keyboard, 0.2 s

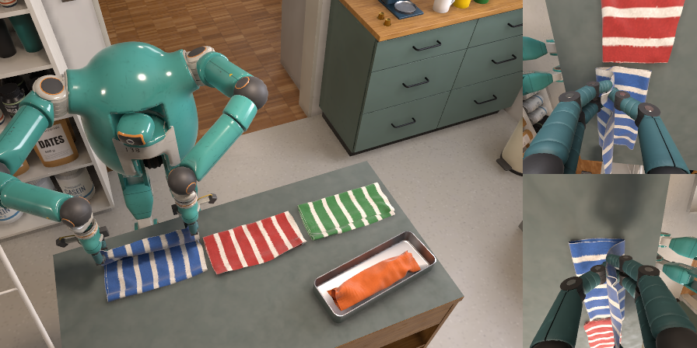R -455 1129 677, -2 100 8, -33 -8 94, 0, tips 0 -3 146, 12 3 146, -12 4 148. L -211 1128 770, -2 100 7, 32 7 -94, 0, tips 0 4 146, 12 -4 146, -12 -3 147. Base. Camera 2101, -1 76 66, 100 1 0

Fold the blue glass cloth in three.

R> a1
